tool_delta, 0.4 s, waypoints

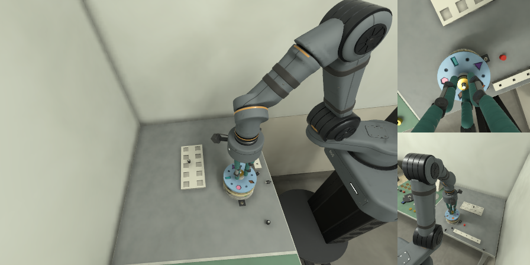R 96 606 339, 0 100 0, -35 0 94, 23. Base. Camera 711, -7 74 67, 100 9 0

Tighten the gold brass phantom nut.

R499499499500500499510 B500500500
